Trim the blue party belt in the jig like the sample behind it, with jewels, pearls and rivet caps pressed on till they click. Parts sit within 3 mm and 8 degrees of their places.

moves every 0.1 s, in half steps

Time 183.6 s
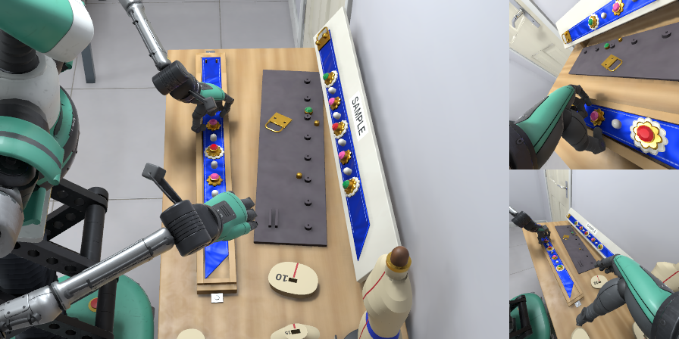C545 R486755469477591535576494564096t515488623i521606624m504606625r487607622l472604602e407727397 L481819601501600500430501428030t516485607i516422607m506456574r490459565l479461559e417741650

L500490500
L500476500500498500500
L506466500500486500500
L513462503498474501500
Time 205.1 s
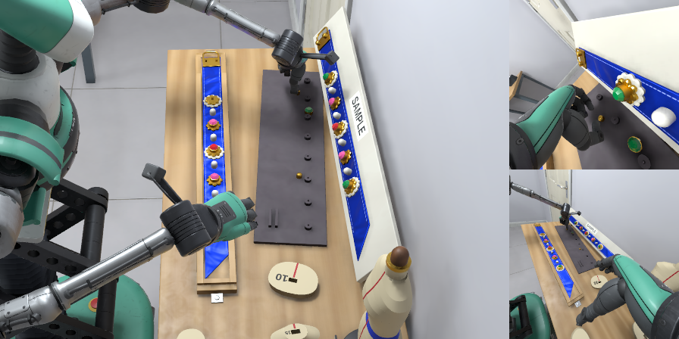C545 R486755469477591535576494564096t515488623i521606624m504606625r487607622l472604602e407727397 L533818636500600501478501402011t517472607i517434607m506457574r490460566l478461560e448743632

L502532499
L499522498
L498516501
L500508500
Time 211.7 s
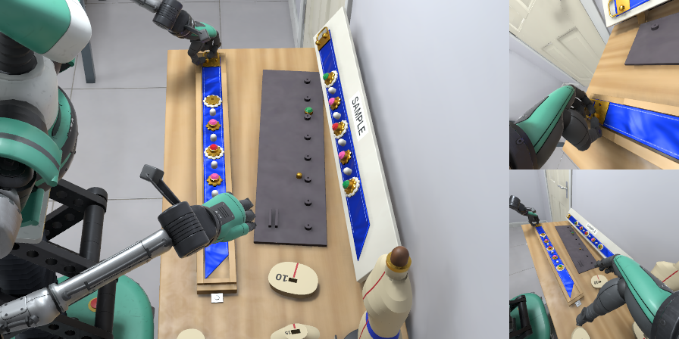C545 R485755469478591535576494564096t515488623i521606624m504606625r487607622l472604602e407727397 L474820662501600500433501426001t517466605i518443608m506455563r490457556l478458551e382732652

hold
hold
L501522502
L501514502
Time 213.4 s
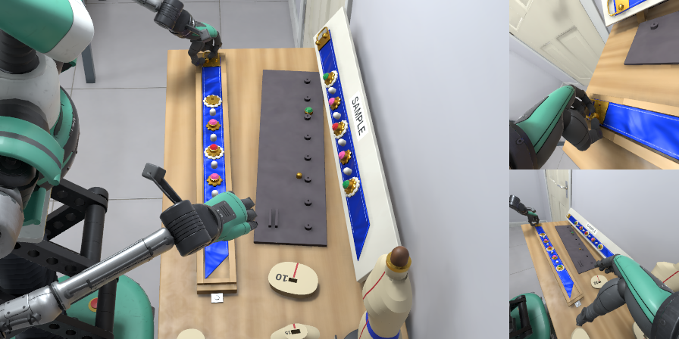C545 R486755469477591535576494564096t515488623i521606624m504606625r487607622l472604602e407727397 L474820662500600499433499426006t517468606i518440609m506455563r490457556l478458551e381732652

Lt500506500i499491499m500500506r500501503
Li499494499m500500506r500502506l501502506
Lm500500506
Lm500501505l500500503
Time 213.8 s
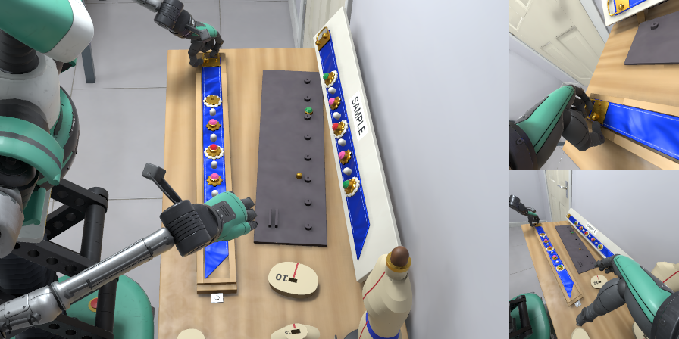C545 R486755469477591535576494564096t515488623i521606624m504606625r487607622l472604602e407727397 L474820662500600500433500426015t517474606i517432608m506456570r490459562l478461556e381732652

Lm500501504r500500502l500500502
Lr500500502
Lr500500502l500500502
L500492500r500500502l501500501
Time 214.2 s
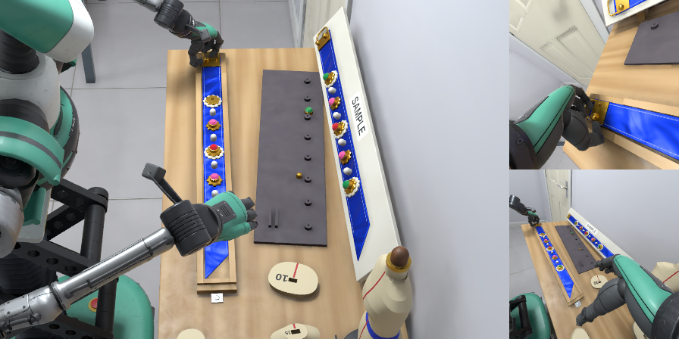C545 R486755469477591535576494564096t515488623i521606624m504606625r487607622l472604602e407727397 L474820662500600500433500426015t517474606i517432608m506457574r490459564l478461559e381732652

L500480500l501500501
L503464497500496500500r500501501
L512450490499488498500
L529448479499478496500
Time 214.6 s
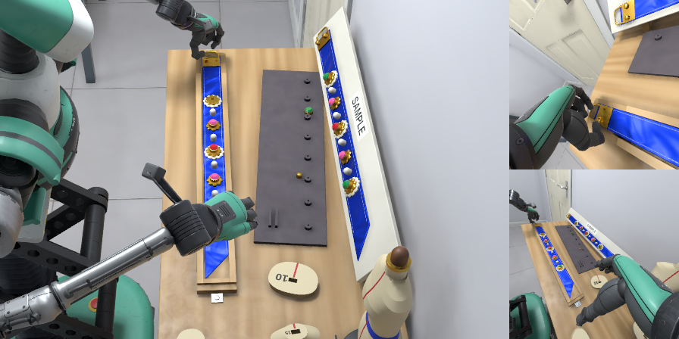C545 R486755469477591535576494564096t515488623i521606624m504606625r487607622l472604602e407727397 L476811661501600500438500422015t517474606i517432608m506457574r490460566l479461559e380732652

L552460464501470496500
L568476454500466494500
L570490453500464494500
L566496454499464496500
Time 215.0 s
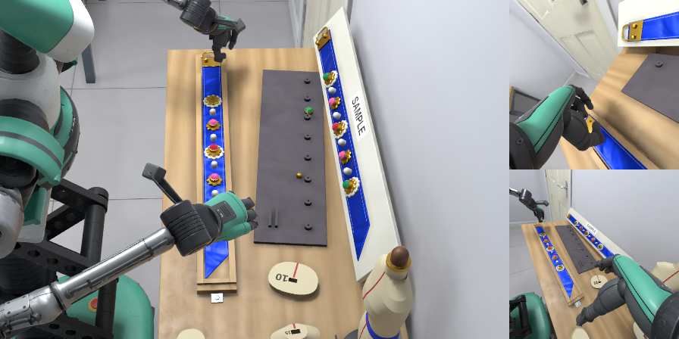C545 R486755469477591535576494564096t515488623i521606624m504606625r487607622l472604602e407727397 L490807652505600500459503409015t517474606i517432608m506457574r490460566l479461559e395734654

L562500455499464496500
L561500458500464494500e600504486
L559500458500464494500
L558498461500464494500
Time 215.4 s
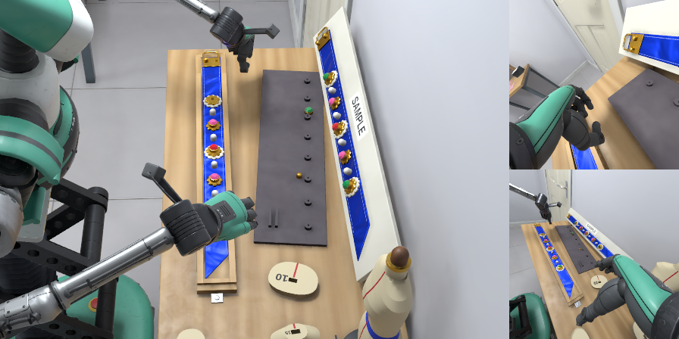C545 R486755469478591535576494564096t515488623i521606624m504606625r487607622l472604602e407726397 L503807643509600502485503401015t517474606i517432608m506457574r490460566l479461559e417735651

L555502460498466494500
L557502459500466494500
L559500460501464496500
L559500460499464496500e585508447
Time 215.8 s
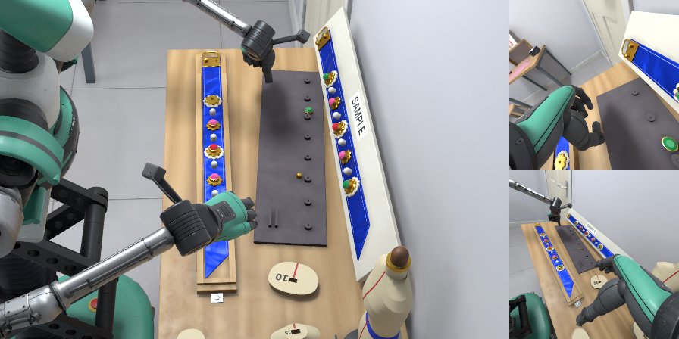C545 R486755469477591535576494564096t515488623i521606624m504606625r487607622l472604602e407727397 L515807634512599505512504401015t517474606i517432608m506457574r490460566l479461559e435738642

L561500458498464494500e579506442
L562500455500464494500
L566502454500466494500
L568506454500468494500
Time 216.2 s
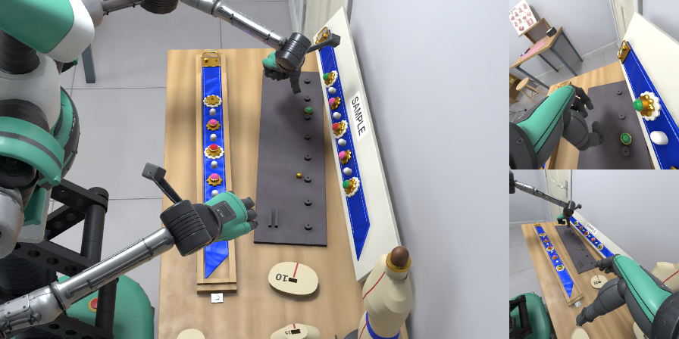C545 R486755469477591535576494564096t515488623i521606624m504606625r487607622l472604602e407727397 L530807625515599508537502407015t517474606i517432608m506457574r490460566l479461559e452740628

L566512454501468496500
L552520463501474496500
L532526474501482496500
L516524489499490498500
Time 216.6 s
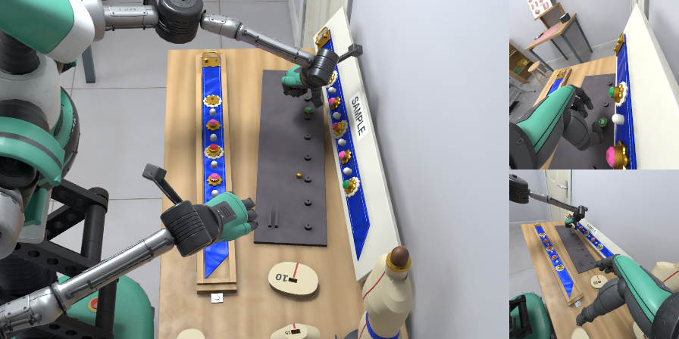C545 R486755469477591535576494564096t515488623i521606624m504606625r487607622l472604602e407727397 L539812618516598511553501415015t517474606i517432608m506457574r490460566l479461559e463745608

L506512498499496498500
hold
hold
hold
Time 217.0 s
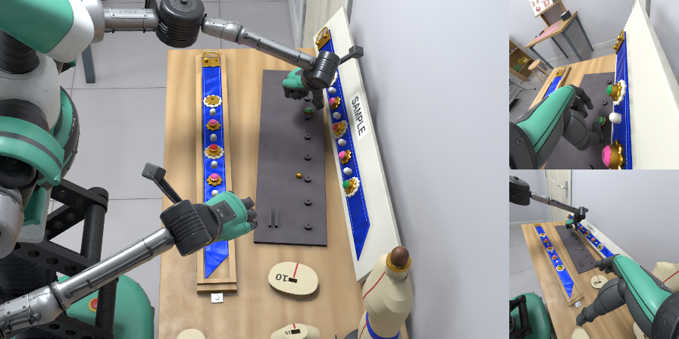C545 R486755469477591535576494564096t515488623i521606624m504606625r487607622l472604602e407727397 L540812618516598511554501416015t517474606i517432608m506457574r490460566l479461559e464746605

L500518500t500502500i500498500
L500536500
L498538501
L500528500
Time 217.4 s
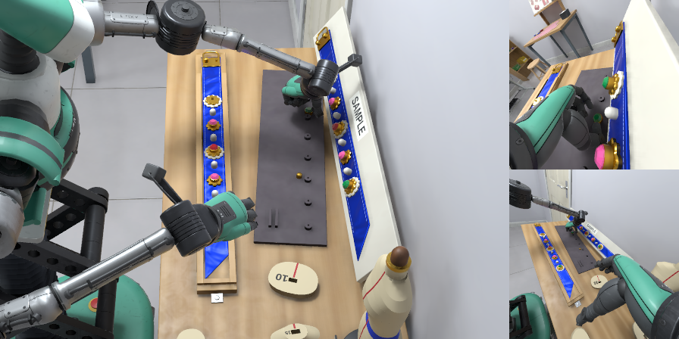C545 R486755469477591535576494564096t515488623i521606624m504606625r487607622l472604602e407727397 L540819618516598511554501416018t517476606i517430608m506457574r490460566l479461559e464749603

L500522500
L500514500
L499508502
hold
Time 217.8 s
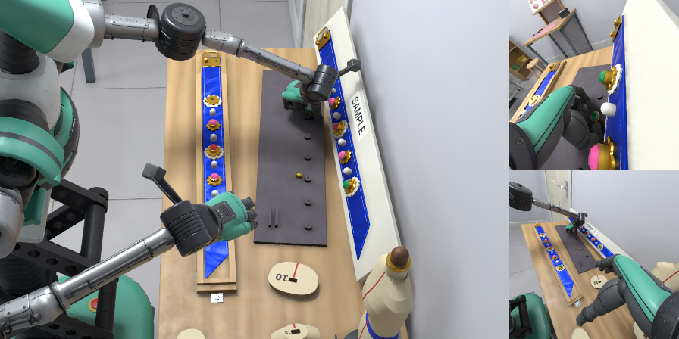C545 R486755469477591535576494564096t515488623i521606624m504606625r487607622l472604602e407727397 L540822618516598511554501416018t517476606i517430608m506457574r490460566l479461559e465751601

L500500500
hold
hold
Lt500497500i500503500
Lt500495500i500505500
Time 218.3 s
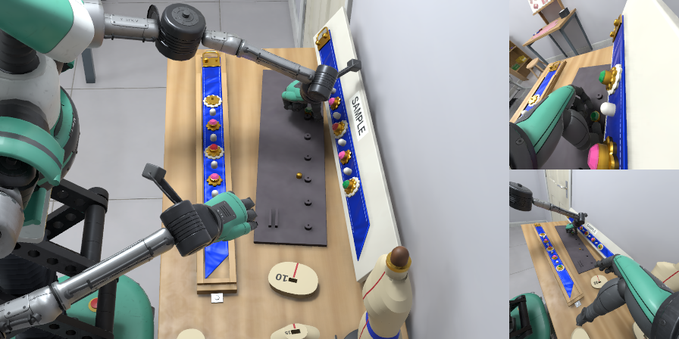C545 R486755469477591535576494564096t515488623i521606624m504606625r487607622l472604602e407727397 L540822618516598511554501416016t517475606i517431608m506457574r490460566l479461559e465751600

hold
Li500505500
Li500505500
Lt500499500i500505500
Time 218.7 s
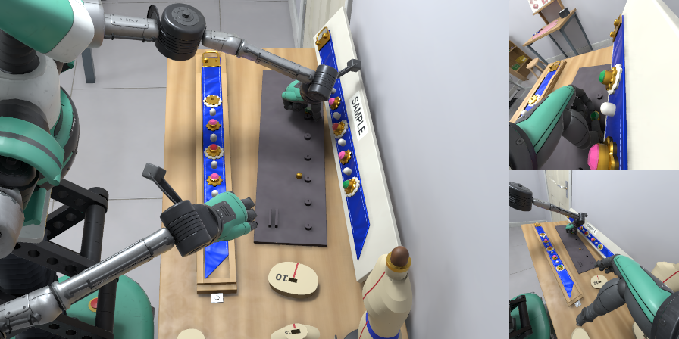C545 R486755469477591535576494564096t515488623i521606624m504606625r487607622l472604602e407727397 L540822618516598511554501416009t517471606i518437608m506457574r490460566l479461559e465751600

Lt500498500i500505500
Lt501497500i501505500
Lt500498500i500501500
Lt501498499i501503498
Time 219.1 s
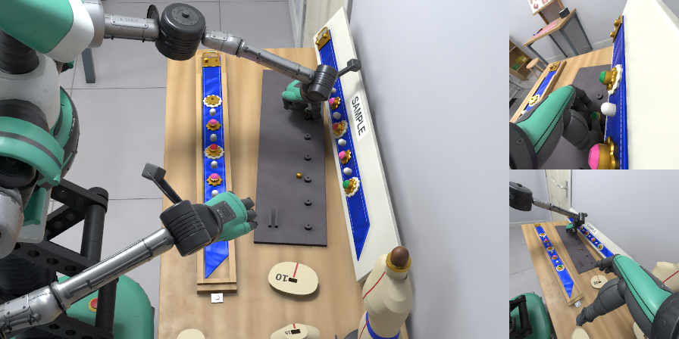C545 R486755469477591535576494564096t515488623i521606624m504606625r487607622l472604602e407727397 L540822618517598511554501416007t517470607i518439609m506457574r490460566l479461559e465751601

Lt500495497i501506496m500500497r500500497l500500497
Lt501493496i502508495
L498498501m500500497r500500497
L500492500m500500497r500500497l501499498
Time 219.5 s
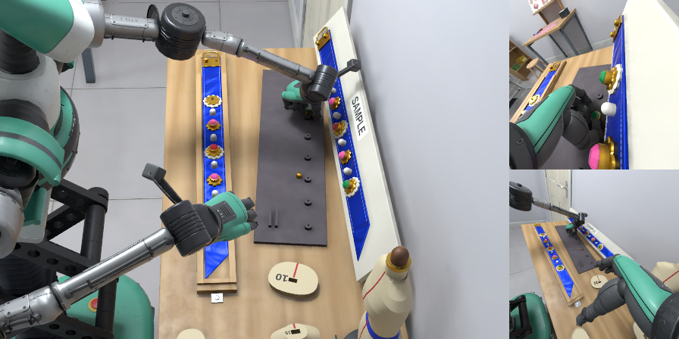C545 R486755469477591535576494564096t515488623i521606624m504606625r487607622l472604602e407727397 L540822618516598511554501416006t519469607i519439608m506457570r490460563l479461557e465751601

L500480500m500500497l501499498
L498464501500504500500t499494496m500500497r500500497l501499498
L492450502500510500500m500500497r500500497l500500498e489466551
L478442502500520500500
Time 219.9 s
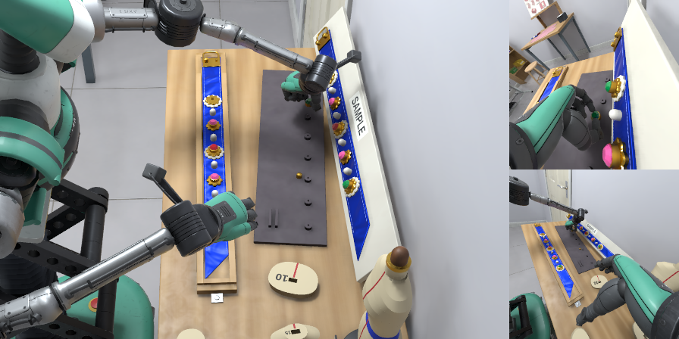C545 R486755469477591535576494564096t515488623i521606624m504606625r487607622l472604602e407727397 L539813618517598511549501413006t518469607i519438609m506456566r490460559l479460554e463747607

L460440505500528500500m500500497r500499498l500500498
L444452507500532500500
L432470509500536500500
L426486509499538502500t500494497m500499498r499499499l500499499
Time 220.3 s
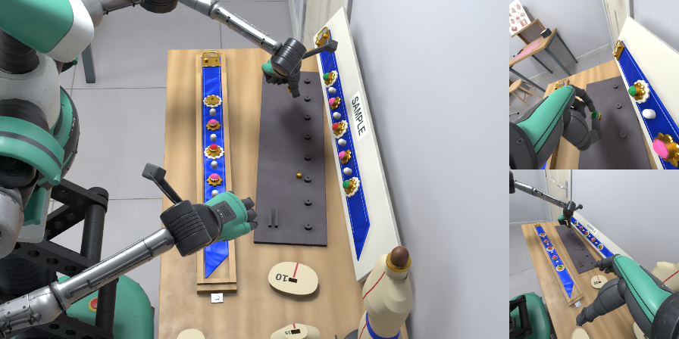C545 R486755469477591535576494564096t515488623i521606624m504606625r487607622l472604602e407727397 L526805619519598506526501403006t518469607i519438609m506456564r490459558l479460552e452740628

L427494506499538502500e425480573
L429498506500538500500
L429500506500540500500i501509495m500499500r500499499l500499499
L429500507501540502500
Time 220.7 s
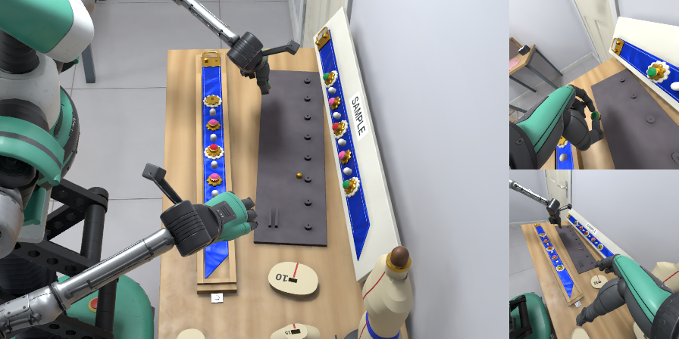C545 R486755469477591535576494564096t515488623i521606624m504606625r487607622l472604602e407727397 L510805620520598500497501400007t518469607i519439608m506455563r490458556l478458551e436737642

L429500507499538502500
L427500508498538501500
L423500507500538500500
L419500508500538500500
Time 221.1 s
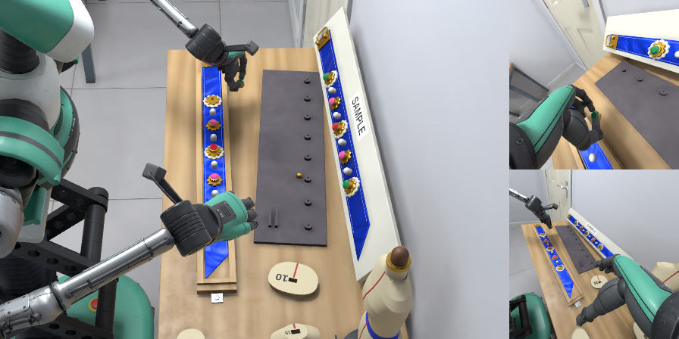C545 R486755469477591535576494564096t515488623i521606624m504606625r487607622l472604602e407727397 L494805622518598494469500405007t518469607i518439608m506455563r490458556l478458551e415736651

L417500509500536500500
L427506506501530502500
L447510504501520502500
L469516502498512501500
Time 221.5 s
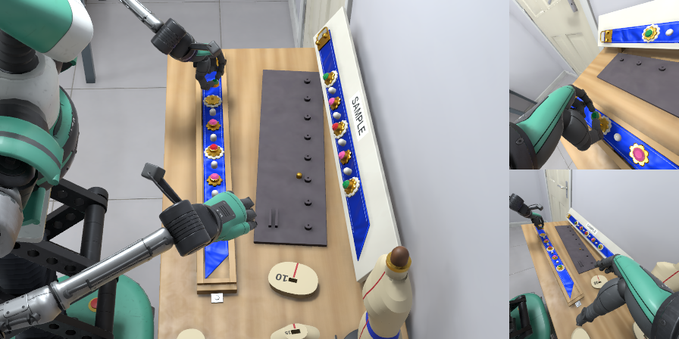C545 R486755469477591535576494564096t515488623i521606624m504606625r487607622l472604602e407727397 L480806623517598491451500413007t518469607i518439608m506455563r490458556l478458551e395734654

L488518501
L498518501
L502516501
L501510502
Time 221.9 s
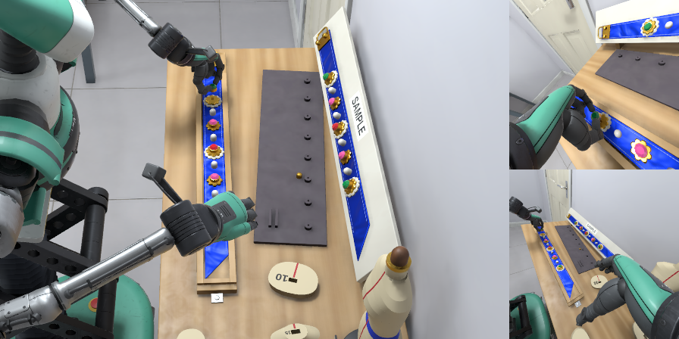C545 R486755469477591535576494564096t515488623i521606624m504606625r487607622l472604602e407727397 L480810623516598490450500413007t518469607i518439608m506455563r490458556l478458551e393734653

hold
hold
L500502500
L500514500
L498526501
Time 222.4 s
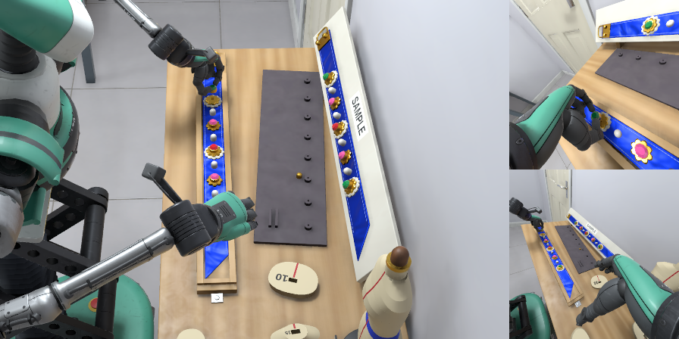C545 R486755469477591535576494564096t515488623i521606624m504606625r487607622l472604602e407727397 L480812623516598490450499413007t518469607i518439608m506455563r490458556l478458551e394734653

L498528501
L500522500
L500516500
L500512500
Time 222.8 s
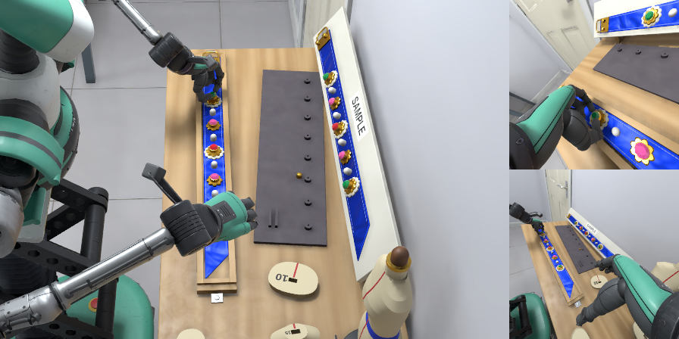C545 R486755469477591535576494564096t515488623i521606624m504606625r487607622l472604602e407727397 L480817623516598490450499413007t518469607i518439608m506455563r490458556l478458551e396735653

L500506500
hold
hold
L500504500t500487493i502515491m500501501r500499501l501501501
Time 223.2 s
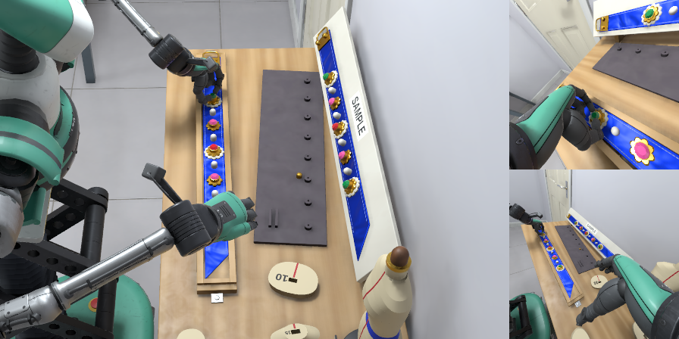C545 R486755469477591535576494564096t515488623i521606624m504606625r487607622l472604602e407727397 L480817623516598490450499413007t518469607i518439608m506455563r490458556l478458551e396735653

L500506500t502478487i505522485
L500510500t502475484i506525481
L500514500t502473483i506527480r500500499
L501522498m500499499l500499499
